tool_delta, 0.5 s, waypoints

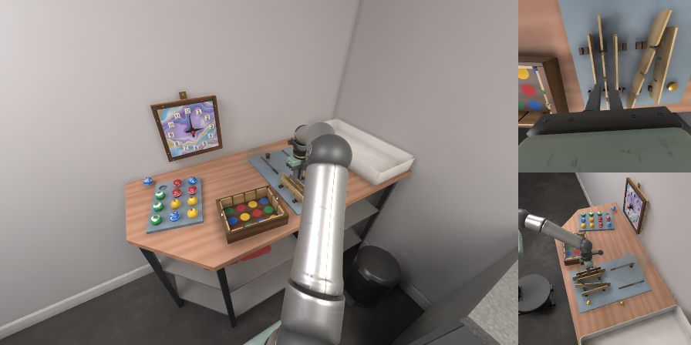R 178 603 723, 0 100 0, 88 0 48, 14. Camera 704, 0 62 78, 100 0 0

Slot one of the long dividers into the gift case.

R504501552500500499500
